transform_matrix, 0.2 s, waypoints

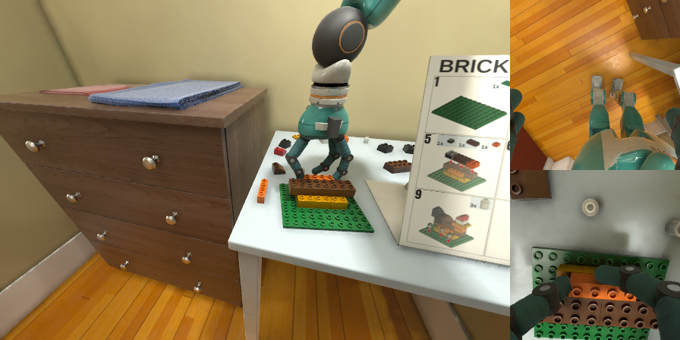R 294 -377 49, -2 -3 -100, -65 -76 3, 38, tips 0 -29 144, 12 8 140, -12 44 147. L 348 132 389, 0 0 -100, 0 -100 0, 126, tips 0 75 145, 12 -74 147, -12 -74 147. Base. Head -46 32. Camera 169 -64 255, 59 -61 -53, -72 -70 0
right matrix: 0.760 -0.649 -0.020 0.294 -0.649 -0.760 -0.028 -0.377 0.003 0.035 -0.999 0.049; gripper: 0.038; thumb: 0.000 -0.029 0.144; index: 0.012 0.008 0.140; middle: -0.012 0.044 0.147
left matrix: 1.000 0.000 0.000 0.348 0.000 -1.000 0.002 0.132 0.000 -0.002 -1.000 0.389; gripper: 0.126; thumb: 0.000 0.075 0.145; index: 0.012 -0.074 0.147; middle: -0.012 -0.074 0.147
base: 0.000 0.000 0.000
head: -0.799 0.561

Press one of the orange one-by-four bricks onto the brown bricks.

right matrix: 0.759 -0.650 -0.021 0.292 -0.651 -0.759 -0.027 -0.377 0.001 0.034 -0.999 0.039; gripper: 0.023; thumb: 0.000 -0.004 0.136; index: 0.012 0.007 0.140; middle: -0.012 0.002 0.136
left matrix: 1.000 0.000 0.000 0.348 0.000 -1.000 0.003 0.132 0.000 -0.003 -1.000 0.389
head: -0.797 0.561
